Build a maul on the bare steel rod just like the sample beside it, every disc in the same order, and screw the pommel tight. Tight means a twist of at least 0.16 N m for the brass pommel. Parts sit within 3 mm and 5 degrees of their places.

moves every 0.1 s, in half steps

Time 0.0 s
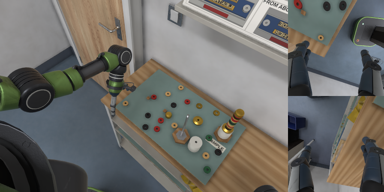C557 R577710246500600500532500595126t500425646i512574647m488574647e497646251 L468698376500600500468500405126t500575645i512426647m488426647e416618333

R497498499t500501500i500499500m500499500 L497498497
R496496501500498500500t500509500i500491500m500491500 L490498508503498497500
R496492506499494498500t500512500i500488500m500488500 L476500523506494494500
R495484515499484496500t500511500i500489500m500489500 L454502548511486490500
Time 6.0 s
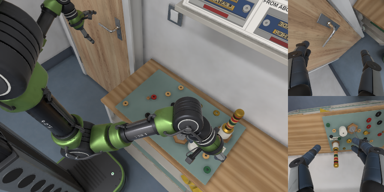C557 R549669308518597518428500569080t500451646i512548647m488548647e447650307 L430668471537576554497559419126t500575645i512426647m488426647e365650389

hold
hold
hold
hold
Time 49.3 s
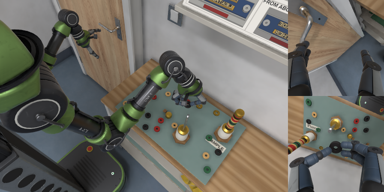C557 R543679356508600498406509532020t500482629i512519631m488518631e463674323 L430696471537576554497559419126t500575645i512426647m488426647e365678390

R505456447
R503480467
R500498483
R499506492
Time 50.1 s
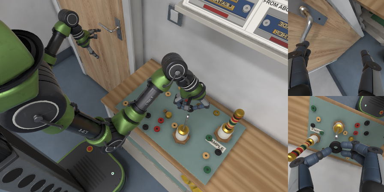C557 R543676351508600497406509532020t500482629i512519631m488518631e464674322 L430696471537576554497559419126t500575645i512426647m488426647e365678390

R499500498
hold
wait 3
R496514489
R493526481498500501500
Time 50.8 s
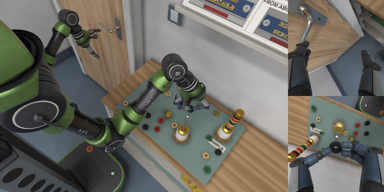C557 R544677351508600497406509532020t500482629i512519631m488518631e464674321 L430696471537576554497559419126t500575645i512426647m488426647e365678390

R493534481
R493530487
R498524494
R497522497502502499500
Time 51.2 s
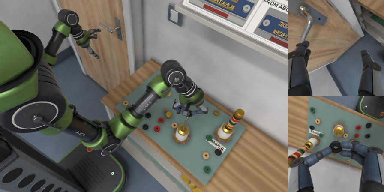C557 R543682348508600496405509532020t500482629i512519631m488518631e460676319 L430696470537576554497559419126t500575645i512426647m488426647e365678390

R499522496511502496500
R496522495523500492500
R496524495521500493500t500511494
R496526495
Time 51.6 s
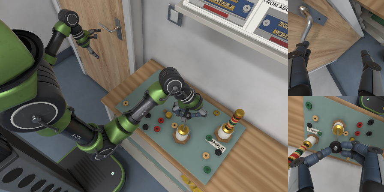C557 R543686348510599505406508533020t500482629i512519631m488518631e456677315 L430696471537576554497559419126t500575645i512426647m488426647e365678390

R497520499505500496500
hold
R498504501
hold
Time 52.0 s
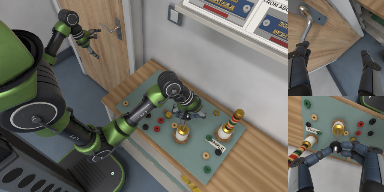C557 R543689348512599507406509533020t500482629i512519631m488518631e454677314 L430696471537576554497559419126t500575645i512426647m488426647e365678390

hold
R499512498511498502500
R499526498523496505500
R499536496529496504500
R499536496530496502500
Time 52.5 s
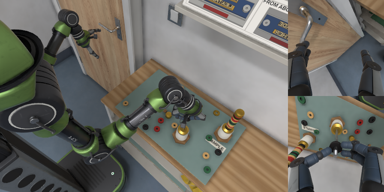C557 R543692348510598516405504532020t500482629i512519631m488518631e451678312 L430696471537576554497559419126t500575645i512426647m488426647e365678390

R499536496529496498500
R499538496529498498500
R499550496535498496500
R498562494541498496500
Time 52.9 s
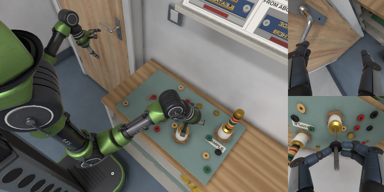C557 R543697348510595530405500531020t500482629i512519631m488518631e446678309 L430696471537576554497559419126t500575645i512426647m488426647e365678390

R496580495533498497500
R497588497
R497580499
R497566499
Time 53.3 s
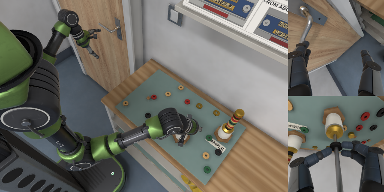C557 R543711348511588546404496529020t500483628i512520631m488519632e439679306 L430696471537576554497559419126t500575645i512426647m488426647e365678390

R497548499
R497534499t500507496i500492497m500494497
R497522499t500502499i500497499m500498499
R497514499t500499500i500501500m500501500
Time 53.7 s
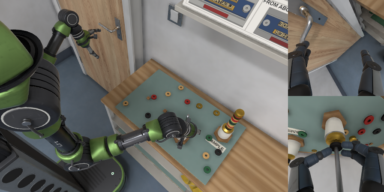C557 R543716348511588546404496529020t500483628i512520631m488519632e438679306 L430696471537576554497559419126t500575645i512426647m488426647e365678390

Rt500498500i500502500m500503500
Rt500496500i500504500m500504500
Rt500492501i500506500m500507500
Ri500504500m500506499
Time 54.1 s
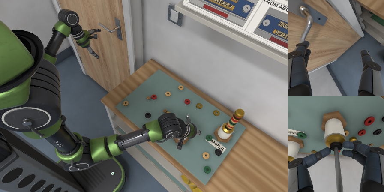C557 R543718348510588546405496529027t500478628i512523631m488522632e437679306 L430696471537576554497559419126t500575645i512426647m488426647e365678390

Rt500495501m500504499
hold
R496494495
R494486489
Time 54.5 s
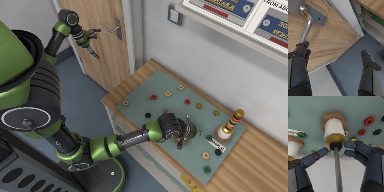C557 R543718348510588546405496529035t500474629i512525631m488526631e437679306 L430696471537576554497559419126t500575645i512426647m488426647e365678390

R484478480498502501500
R471474472494504500500
R455480474486506503500
R440488485480508505500
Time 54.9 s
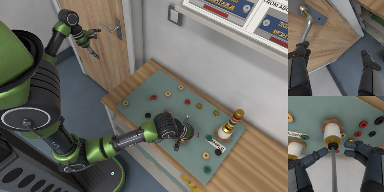C557 R538714344511590541405497532035t500474629i512525631m488526631e434678305 L430696471537576554497559419126t500575645i512426647m488426647e365678390

R422500509475510507500
R408510535469512509500
R398520553465514510500
R391526562463518509500
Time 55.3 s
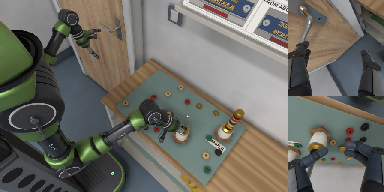C557 R523716349509597524408499539035t500474629i512525631m488526631e428678301 L430696471537576554497559419126t500575645i512426647m488426647e365678390

R389530563465522508500
R388534561467524508500
R396538554471524508500
R410542545476522509500
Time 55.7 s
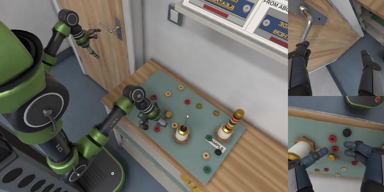C557 R505722358508600505414504551035t500474629i512525631m488526631e432678297 L430696471537576554497559419126t500575645i512426647m488426647e365678390

R431546533482516509500
R456548520487510507500
R476542509
R490532501
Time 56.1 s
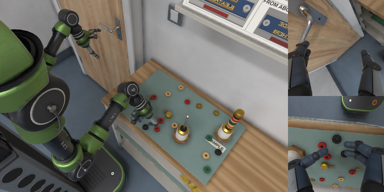C557 R498729361505600497417506555035t500474629i512525631m488526631e435678299 L430696471537576554497559419126t500575645i512426647m488426647e365678390

R496522499
hold
R497506499
hold
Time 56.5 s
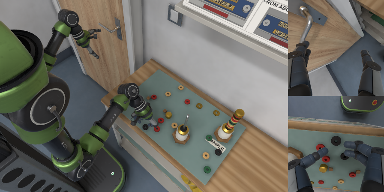C557 R498732361505600497417505555035t500474629i512525631m488526631e435678299 L430696471537576554497559419126t500575645i512426647m488426647e365678390

hold
R499500498
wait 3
R499516498
R499532498
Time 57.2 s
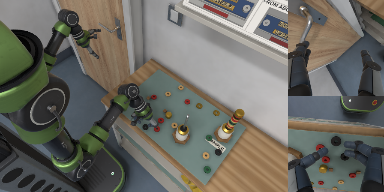C557 R498733361505600497417505555035t500474629i512525631m488526631e435678299 L430696471537576554497559419126t500575645i512426647m488426647e365678390

R499544498
R499544498t500503501i500496500m500496500
R499536498t500504501i500495500m500495500
R499528498t500505500i500495500m500495500
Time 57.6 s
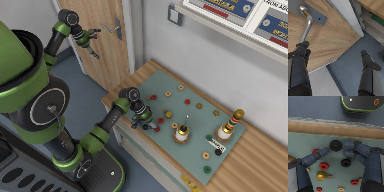C557 R498740361504600497417505555029t500476630i512522631m488523631e435678299 L430696471537576554497559419126t500575645i512426647m488426647e365678390

R499516498t500505500i500495500m500495500
R499508498t500505500i500495500m500495500
Rt500502500i500495500m500495500
Rt500499500i500499500m500495500
Rt500502499i500498499m500499499
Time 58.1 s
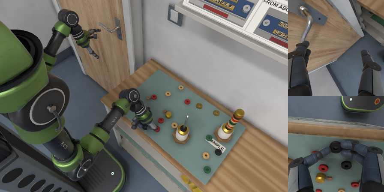C557 R498741361505600497417505555022t500479630i512519631m488518631e435678299 L430696471537576554497559419126t500575645i512426647m488426647e365678390

Rt500505498i500497498m500498498
R499502498
hold
R499498498t500504499m500497499
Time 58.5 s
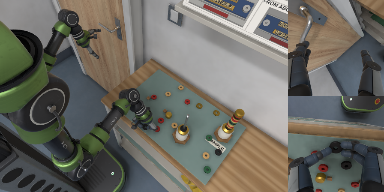C557 R498741361505600497417506555020t500482628i512519631m488518630e435678299 L430696471537576554497559419126t500575645i512426647m488426647e365678390

R499492498i500496498
R499480498t500505498i500495498m500496498
R499464498
R501444497t500506497i500494498m500495498
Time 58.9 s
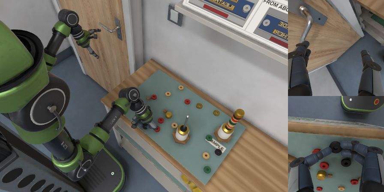C557 R498738361505600497417505555020t500482629i512518631m488518630e435678299 L430696471537576554497559419126t500575645i512426647m488426647e365678390

R506422498
R518404496500498500500t500508496m500494498
R538388493500494500500
R555382487497490499500t500509495i500493497m500493497
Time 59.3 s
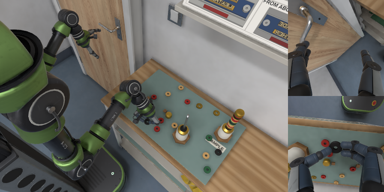C557 R500725361505600497416505554019t500482629i512518631m488518631e436678300 L430696471537576554497559419126t500575645i512426647m488426647e365678390

R569380484497488499500
R577382483497486497500t500510494i500492496m500492496
R582384481499486498500
R586386480499484496500
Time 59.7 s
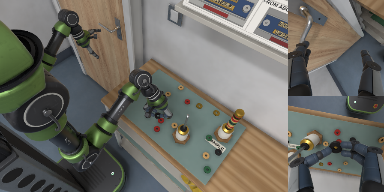C557 R515703358505600497412506547019t500482629i512518631m488518631e440679307 L430696471537576554497559419126t500575645i512426647m488426647e365678390

R588388479499484496500
R589390477499484496500
R591392476499484496500
R591402474499486498500
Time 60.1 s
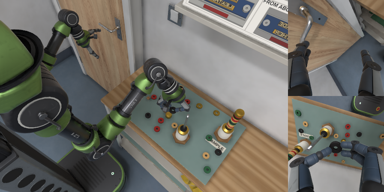C557 R530685355507600497408508539019t500482629i512519631m488518631e451677316 L430696471537576554497559419126t500575645i512426647m488426647e365678390

R589414475499486498500
R576434475499488498500
R558458479
R535482485499496498500
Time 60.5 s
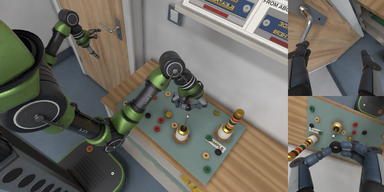C557 R542675352508600498406508533019t500482629i512519631m488518631e463674322 L430696471537576554497559419126t500575645i512426647m488426647e365678390

R516500492499498498500
R505508496
R499510498
hold
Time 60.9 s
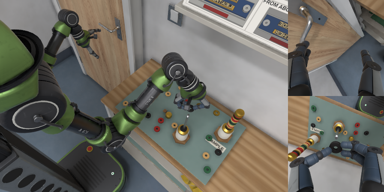C557 R544676351508600497406509532019t500482629i512519631m488518631e464674322 L430696471537576554497559419126t500575645i512426647m488426647e365678390

R497504499
hold
hold
hold
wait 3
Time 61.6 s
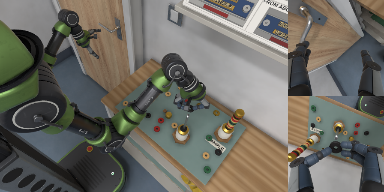C557 R544677351508600497406509532019t500482629i512519631m488518631e464674321 L430696471537576554497559419126t500575645i512426647m488426647e365678390

R496514489
R493526481502500499500
R493534479
R495530485
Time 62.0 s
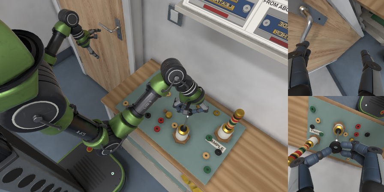C557 R543681349509600498406509532019t500482629i512519631m488518631e461675319 L430696471537576554497559419126t500575645i512426647m488426647e365678390

R498524494
R497522499502500499500
R497520499513500495500
R496522495523500492500
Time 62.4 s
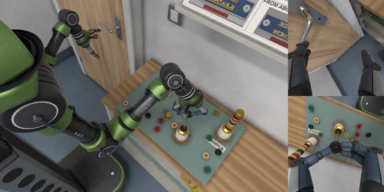C557 R543684348510600501406509532019t500482629i512519631m488518631e458676317 L430696471537576554497559419126t500575645i512426647m488426647e365678390

R495524493521500493500
R496526495
R497520499
hold
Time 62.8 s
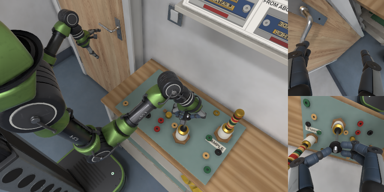C557 R543688348512599509406508533019t500482629i512518631m488518631e453677314 L430696470537576554497559419126t500575645i512426647m488426647e365678390

hold
hold
hold
R499512498513498500500
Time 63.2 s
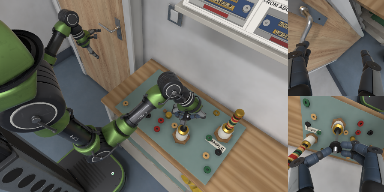C557 R543689348512599509406509533019t500482629i512518631m488518631e453677314 L430696471537576554497559419126t500575645i512426647m488426647e365678390

R499526498522496503500
R499536496530496502500
R499536496530496500500
R499536496529496498500
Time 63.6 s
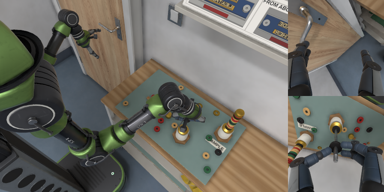C557 R543694348510597522405503532019t500482629i512518631m488518631e449678311 L430696470537576554497559419126t500575645i512426647m488426647e365678390

R499536496529496498500
R499548496535496496500
R496560495541498496500
R497568497533498497500
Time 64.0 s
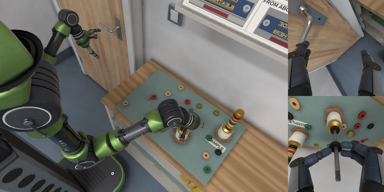C557 R543702348511590543404498529019t500482629i512519631m488518631e442679307 L430696471537576554497559419126t500575645i512426647m488426647e365678390

R497564497
R497562499
R499558498
R500546500i500490496
